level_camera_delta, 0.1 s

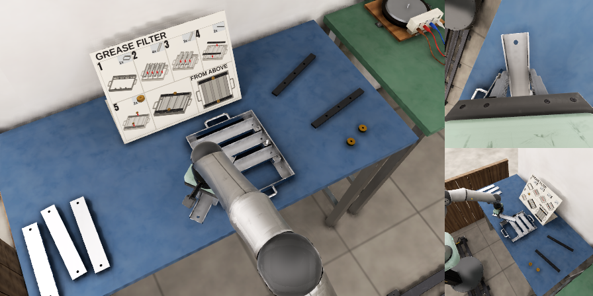R -8 1038 453, 0 100 0, -91 0 41, 39. Base. Camera 1113, 3 86 51, 100 -3 0

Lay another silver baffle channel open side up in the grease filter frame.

R544501529500534500461 B500500500
